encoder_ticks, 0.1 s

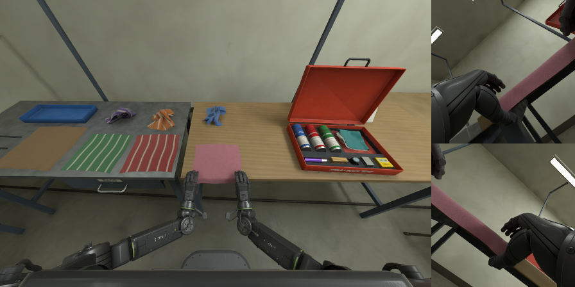R joints 0 22 -52 81 -112 -56 133, 462 -102 -6, 90 7 -42, 42 3 91, 56, tips 12 5 104, 18 74 105, 3 73 105, -11 74 102, -23 74 92. L joints 10 27 -69 81 -99 -66 130, 462 95 -6, 90 -8 -43, -42 4 -91, 56, tips 13 -5 104, 18 -73 105, 3 -73 105, -10 -74 102, -23 -76 91. Torso joints 769. Base. Head 0 49. Camera 130 0 636, 66 0 -75, 0 -100 0
2046,2303,1461,2968,770,1406,3567,56,12,5,104,18,74,105,3,73,105,-11,74,102,-23,74,92,2163,2357,1264,2966,924,1295,3527,56,13,-5,104,18,-73,105,3,-73,105,-10,-74,102,-23,-76,91,769,0,0,2048,2049,2603

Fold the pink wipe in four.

2048,2302,1462,2967,771,1408,3566,56,12,5,104,18,73,105,4,73,105,-10,74,102,-23,75,92,2163,2360,1265,2973,927,1298,3522,56,13,-6,104,18,-73,105,3,-73,105,-10,-74,102,-23,-76,91,769,0,0,2048,2050,2602
